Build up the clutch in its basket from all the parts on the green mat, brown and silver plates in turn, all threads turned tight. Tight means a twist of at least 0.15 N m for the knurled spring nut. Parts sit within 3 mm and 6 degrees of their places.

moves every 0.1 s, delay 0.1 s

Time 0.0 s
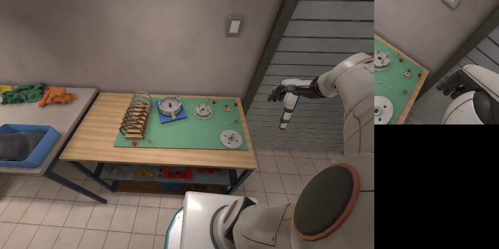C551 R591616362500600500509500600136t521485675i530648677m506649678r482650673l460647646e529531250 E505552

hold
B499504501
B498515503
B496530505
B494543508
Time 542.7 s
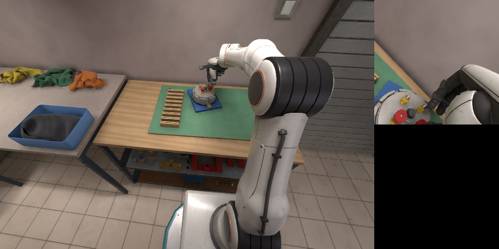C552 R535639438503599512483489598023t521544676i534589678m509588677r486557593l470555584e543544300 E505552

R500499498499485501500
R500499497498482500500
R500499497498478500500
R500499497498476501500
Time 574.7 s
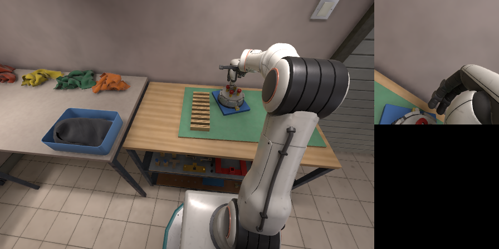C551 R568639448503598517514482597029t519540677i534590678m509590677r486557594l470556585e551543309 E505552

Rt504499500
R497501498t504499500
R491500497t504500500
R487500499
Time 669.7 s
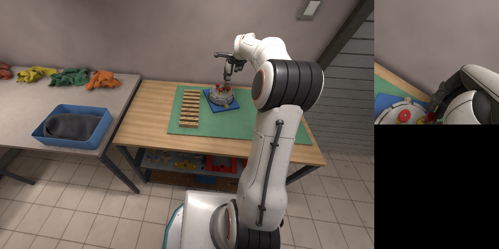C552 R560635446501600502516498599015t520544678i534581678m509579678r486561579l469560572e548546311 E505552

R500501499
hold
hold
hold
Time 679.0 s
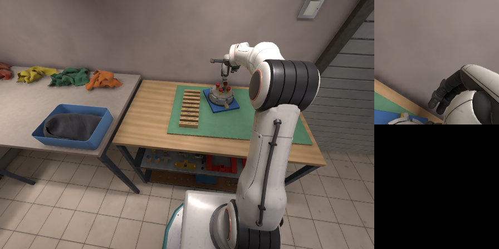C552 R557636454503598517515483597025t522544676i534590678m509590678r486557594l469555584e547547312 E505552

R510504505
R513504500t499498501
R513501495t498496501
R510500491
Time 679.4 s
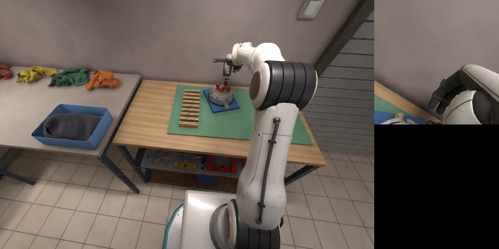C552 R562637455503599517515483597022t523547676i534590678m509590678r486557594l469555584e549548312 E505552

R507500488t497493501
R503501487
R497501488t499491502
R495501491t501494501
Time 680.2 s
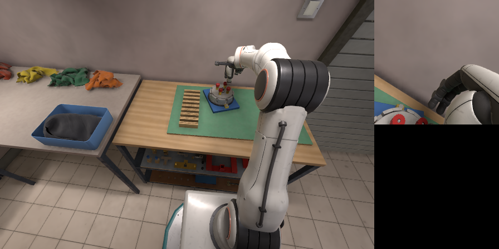C552 R562637450503598517515483597028t519541677i534590678m509590678r486557594l469555584e549545308 E505552

Rt504498501
hold
hold
R494501498t504499500
R489501498t504499500
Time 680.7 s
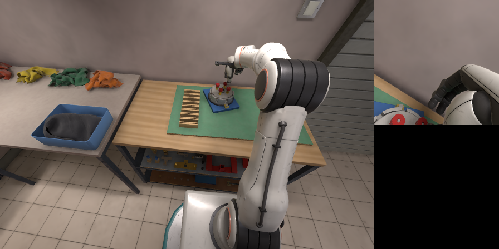C552 R562637450503598517515483597027t520541677i534590678m509590678r486557594l469555584e549545308 E505552

R486501500t505499500
R487500504
R490496508t505502500
R495492510
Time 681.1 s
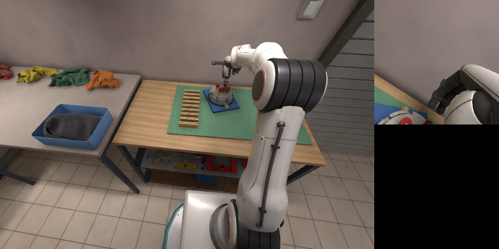C552 R557637451503599517515483597030t522539677i534590678m509590678r486557594l469555584e547545309 E505552

R500491507t502505499
R503495502t499506499
R502506499t497502500
R501512500t497500500
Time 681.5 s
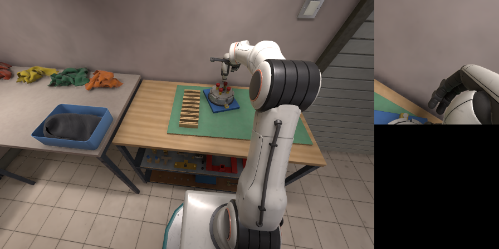C552 R557635453503599517515483597026t524543677i534590678m509590678r486557594l469555584e547546310 E505552

R502510503
R504507506t498498500
R508507506t499496501
R512506502
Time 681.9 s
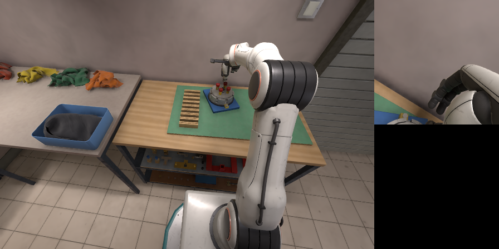C552 R558637455503598517515483597024t521545676i534590678m509590678r486557594l469555584e547547312 E505552

R514502497t499495501
R513502493t498494501
R509502489t497493502
R505501487t497490502
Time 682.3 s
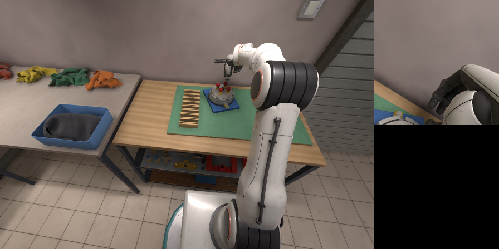C552 R562638455503598517515483597021t523548675i534590678m509590678r486557594l469555584e549548312 E505552

R499501487t498489503
R494502488t499490502
R490502491t501491502
R487502495
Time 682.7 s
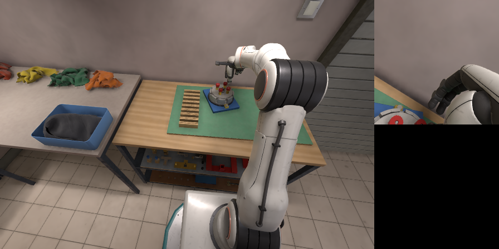C552 R562638450503598518515482597028t517541677i534590678m509590678r486557594l469555584e549545308 E505552

R486502500t504496501
R487501504t506500500
R491495508t507503500
R495490510t507507499
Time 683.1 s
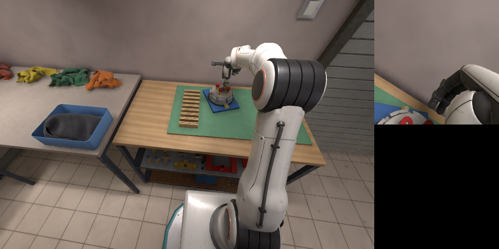C552 R557637450503599517515483597036t519533678i534590678m509590678r486557594l469555584e547545310 E505552

R499491507t504509499
R502496502t501509498
R502506499t498504499
R501514499
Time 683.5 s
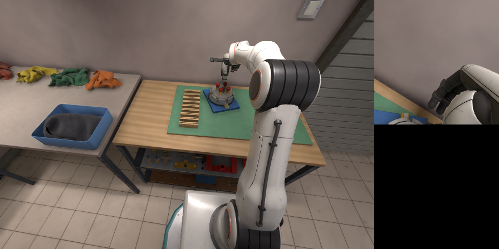C552 R557635453503599517515483597027t524542677i534590678m509590678r486557594l469555584e547546310 E505552

R502512503t498500500
R504510506t499497501
R508509506t499495501
R512506502t499493502
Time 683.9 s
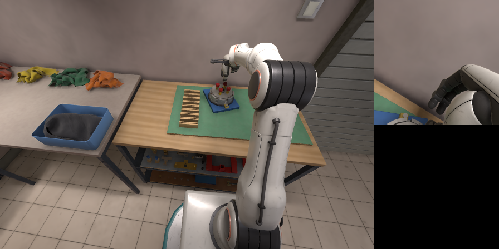C552 R558638456503599517515483597021t522548675i534590678m509590678r486557594l469555584e548548314 E505552

R514502497t498492502
R513502492t497491502
R509502489t497490502
R505502486t496487503
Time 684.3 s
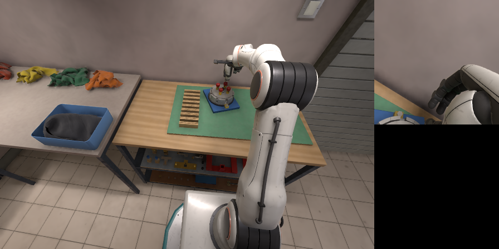C552 R563639454503598517516482597019t523550675i534590678m509590678r486557594l469555584e550547312 E505552

R499503486t498486503
R494503488t499486503
R489503491t502488502
R486501495t505492501
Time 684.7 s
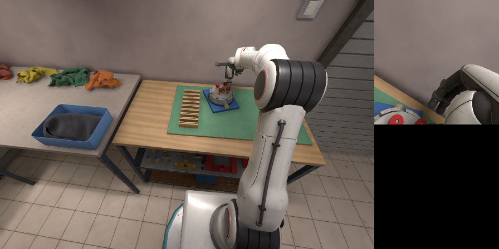C552 R562639450503598517515482597031t516538678i534590678m509590678r486557594l469555584e549545309 E505552

R486499500t506499500
R488497504t505503500
R491490508t504507499
R496484510t504510499
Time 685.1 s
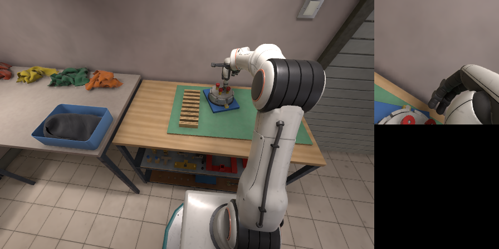C552 R557639450503599517515483597038t521531678i534590678m509590678r486557594l469555584e547545310 E505552

R500486507t502512498
R502494501t500509498
Rt498504499
hold
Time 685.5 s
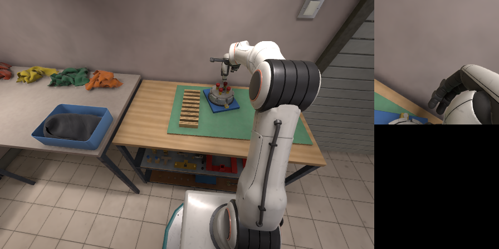C552 R557635453503599517515483597027t524542677i534590678m509590678r486557594l469555584e547546310 E505552

R501499499t498500500
hold
hold
hold
R500499498499495500500
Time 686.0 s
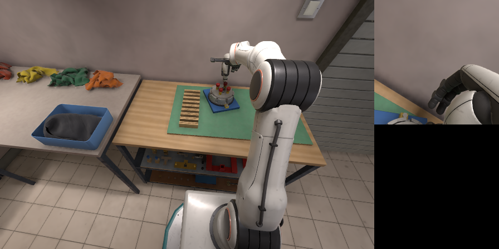C552 R557635453503598517515483597026t521543676i534590678m509590678r486557594l469555584e547546310 E505552

R501499498499490500500t500504499i499498499m500498499r500501498l501500499
R502499497499487500500t500500501i499500500m499500500r500501500l501500500
R502499497499485499500t500504500i500498500m500498500r500500499l501500499
R502499497498485499500t501508498i500496499m500496499r500500496l500500497
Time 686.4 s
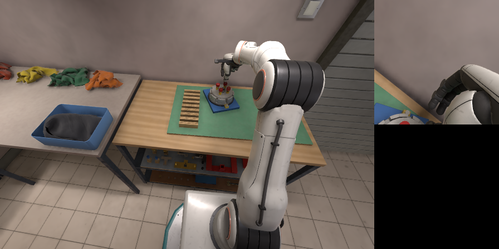C552 R557635452501599515500485599024t521544676i533590678m509589677r486557593l470555584e549546310 E505552

R502500496498483500500t500499500i500501500m500501500r500500501l500500501
R502499496498479500500i500501501m500501501r500500502
R502498496498476500500m500502501
R502499496497474500500
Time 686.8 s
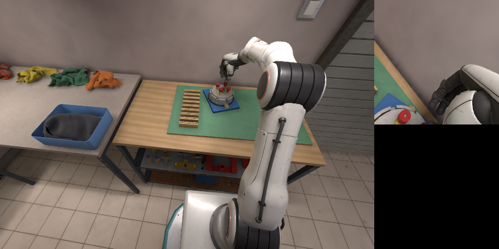C552 R558635450499599512467489594023t521545676i533589678m509589678r486557594l470555585e554550314 E505552

R503500495496470500500
R503500494496468499500
R502500494496470500500
R502500495496473500500
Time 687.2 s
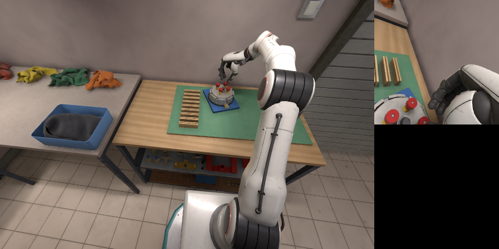C552 R559635448498600506429494570023t521544677i533589678m509589678r486557594l470555585e561563325 E505552

R502500496496479500500
R501500496497485500500
R501500497498491500500
hold
